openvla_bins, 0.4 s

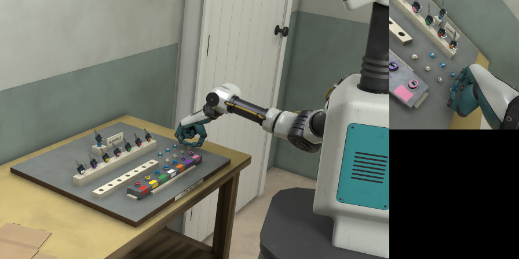R -17 57 1831, -9 92 37, -92 -21 32, 4, tips 17 33 106, 18 59 107, 7 44 66, -10 41 59, -21 41 54. Base. Camera 773, 9 -92 -38

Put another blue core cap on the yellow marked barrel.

119 118 95 128 128 128 3 128 128 128 128 128 128 128 128 128 128 128 128 128 128 128 128 128 128
